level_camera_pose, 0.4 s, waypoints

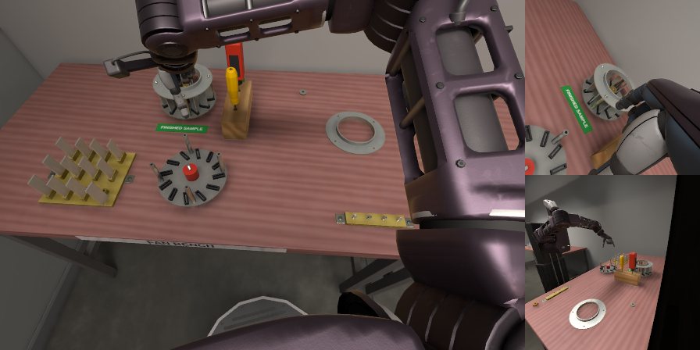R -163 307 388, -2 100 2, -41 -3 91, 60, tips 12 -10 103, 13 89 104, 5 37 63, -9 33 56, -18 33 50. Base. Head -14 57. Camera 552, 0 83 55, 100 0 0
R459577347498600502459497591060t500500500i500500500m500500500r500500500l500500500 B500500500 E500500

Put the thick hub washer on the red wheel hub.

R459577348498600501459498591060t500500501i501500501l500500499 B596476436
